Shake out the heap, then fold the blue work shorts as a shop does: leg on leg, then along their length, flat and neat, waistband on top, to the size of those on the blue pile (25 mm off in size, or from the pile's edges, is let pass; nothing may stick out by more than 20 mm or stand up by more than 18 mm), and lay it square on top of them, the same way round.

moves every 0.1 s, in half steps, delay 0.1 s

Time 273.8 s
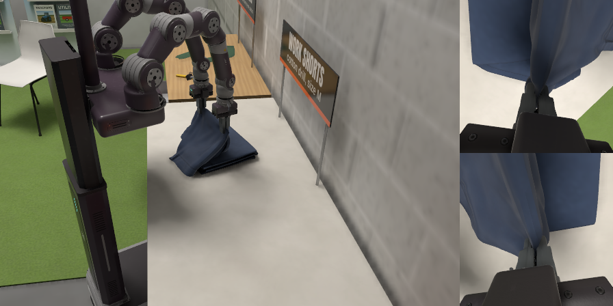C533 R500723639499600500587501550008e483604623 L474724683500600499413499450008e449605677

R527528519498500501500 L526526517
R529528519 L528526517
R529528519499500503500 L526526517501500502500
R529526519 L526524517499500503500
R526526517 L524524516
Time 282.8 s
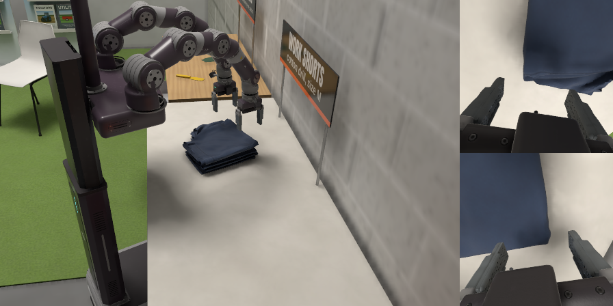C533 R526726657503600501587497550094e491623625 L501726701504600502414505450094e457620684

hold
hold
R499504503 L499504503
R490502497 L490502497
R482500492 L481500490
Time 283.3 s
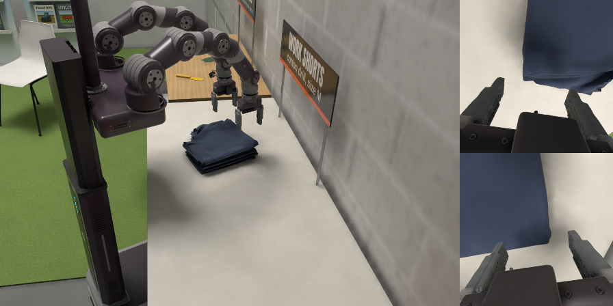C533 R526726657503600501587497550094e491622625 L500726700504600502414505450094e457620684

R473500487 L472498485499500503500
R470498484499498503500 L467498483
R464496480 L464498480499500503500
R461496479497500503500 L461496479499500503500
R459496478 L459494478497500503500
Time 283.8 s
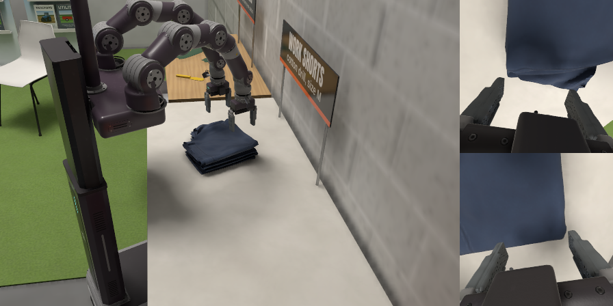C533 R517724651503600501586497551094e488615624 L492724695503600502414504450094e455613682

R459496478 L459494478497500503500
R458496476499500503500 L459496478
R461496477 L461496479499500503500
R461496479 L461496479498500505500
R465496482499500503500 L467498481
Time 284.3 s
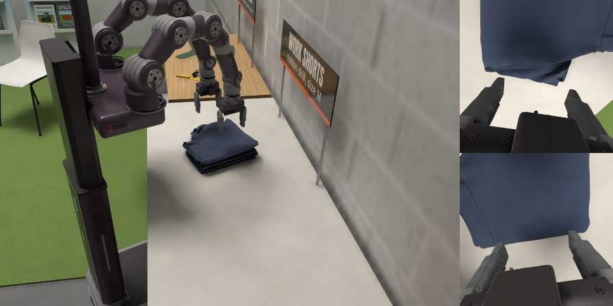C533 R506722644502600501587498550094e484607623 L480722688502600501413502450094e452605680

R470498484 L470498484
R476500488497500503500 L476498488
R482500492 L484500493
R490502497 L490502497
L496504501499500503500
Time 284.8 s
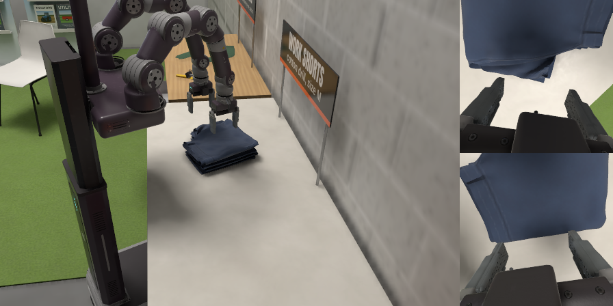C533 R499720639500600500587500550094e481602622 L473720684501600501413501450094e449601678

hold
hold
hold
B496500500
B483498499
